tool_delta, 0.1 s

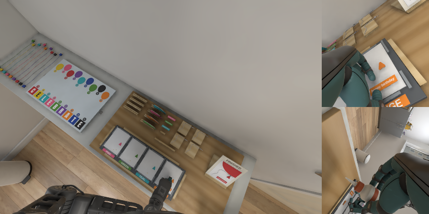R 224 752 -284, -54 33 78, -77 19 -61, 27, tips 15 25 125, 24 67 126, 6 68 125, -11 43 55. L 25 846 -148, 1 100 1, -52 2 -85, 11, tips 17 -27 107, 18 -63 109, 6 -43 69, -10 -41 61. Base. Head 3 69. Camera 874, 0 93 36, 100 0 0

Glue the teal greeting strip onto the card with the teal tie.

R500500500500500500485t500508498i500496498m500496499r500500500 L482472490500500500498t500498500i500499500m500500504r500501504 B500500500 E499500
